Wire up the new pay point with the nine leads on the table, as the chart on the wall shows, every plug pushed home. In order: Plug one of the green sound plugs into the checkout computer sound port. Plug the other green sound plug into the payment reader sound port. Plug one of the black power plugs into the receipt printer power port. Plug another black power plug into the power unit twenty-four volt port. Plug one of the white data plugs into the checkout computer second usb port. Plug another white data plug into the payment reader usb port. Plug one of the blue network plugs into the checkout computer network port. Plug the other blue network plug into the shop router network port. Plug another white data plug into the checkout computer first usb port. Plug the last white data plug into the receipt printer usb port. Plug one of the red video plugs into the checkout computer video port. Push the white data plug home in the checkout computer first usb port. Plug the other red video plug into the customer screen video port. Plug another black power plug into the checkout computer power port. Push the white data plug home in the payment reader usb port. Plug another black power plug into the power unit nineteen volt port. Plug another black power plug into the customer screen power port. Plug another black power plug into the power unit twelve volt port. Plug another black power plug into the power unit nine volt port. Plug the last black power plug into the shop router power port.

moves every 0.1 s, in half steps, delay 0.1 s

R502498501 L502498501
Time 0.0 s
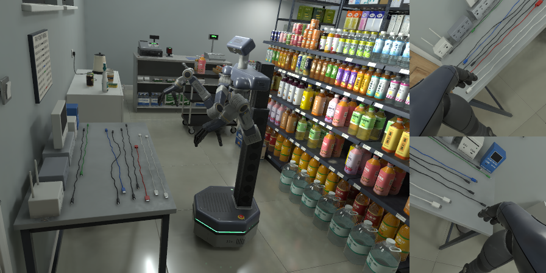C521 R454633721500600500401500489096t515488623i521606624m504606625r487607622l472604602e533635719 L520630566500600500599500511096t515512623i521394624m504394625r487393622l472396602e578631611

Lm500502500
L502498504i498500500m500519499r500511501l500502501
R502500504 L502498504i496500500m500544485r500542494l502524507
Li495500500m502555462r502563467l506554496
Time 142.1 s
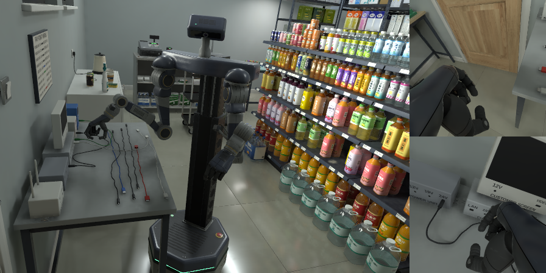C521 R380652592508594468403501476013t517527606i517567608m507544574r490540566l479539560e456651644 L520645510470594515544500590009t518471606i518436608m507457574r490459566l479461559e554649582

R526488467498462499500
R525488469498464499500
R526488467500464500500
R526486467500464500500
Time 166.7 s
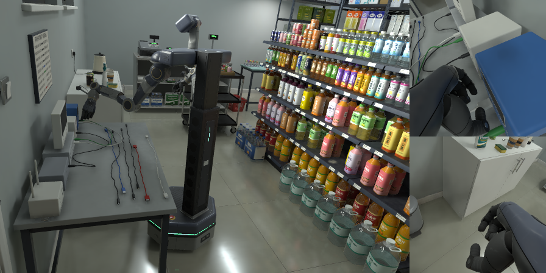C521 R456644840478594475425500567013t517527606i517567607m507544574r490540566l479539560e505648784 L317668701464593489471501596014t517474607i517432608m507456574r490460566l478461560e398634704

L500532490
L501528496
L502522497
L503518500
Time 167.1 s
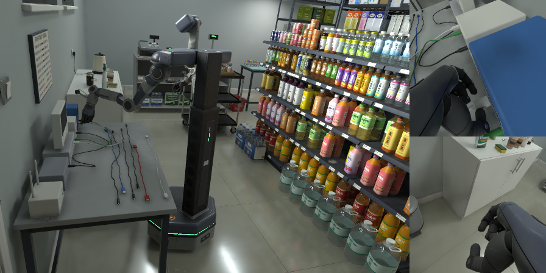C521 R456644840478594475425500567013t517527606i517567608m507544574r490540566l479539560e505648784 L317675700465593490469499595015t517474607i517432608m507456574r490460566l478461560e399634703

L503512500
hold
Lt500502500
Lt500497500i500504500
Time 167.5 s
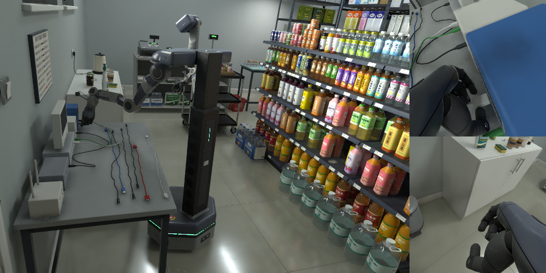C521 R456644840477594475425500567013t517527606i517567607m507544574r490540566l479539560e505648784 L317677699465593490469498595014t517473606i517432608m507456574r490460566l478461560e399635703

L502500501500500500500t500501500i501505500
Li501505500
Li501505500
Li500505500
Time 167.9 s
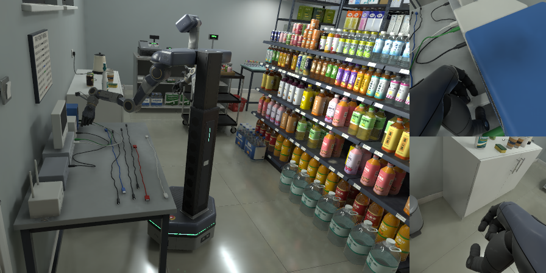C521 R456644840478594475425500567013t517527606i517567607m507544574r490540566l479539560e505648784 L317678700465593490469498595010t518472606i518437608m507456574r490460566l478461560e399635703

Li500505500
Li500505500
Li501505500
Lt500498499i501503498
